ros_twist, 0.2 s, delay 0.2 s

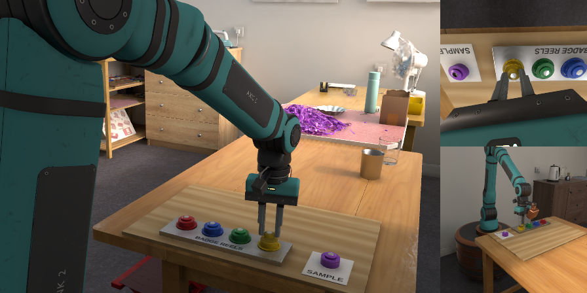R 624 -217 61, 0 0 -100, 0 100 0, 24. Camera -244 -292 508, 94 21 -29, 22 -97 3

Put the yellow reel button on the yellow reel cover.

twist: {linear: {x: -0.002, y: 0.000, z: -0.006}, angular: {x: 0.00, y: 0.00, z: 0.00}}
gripper: {position: 0.019}
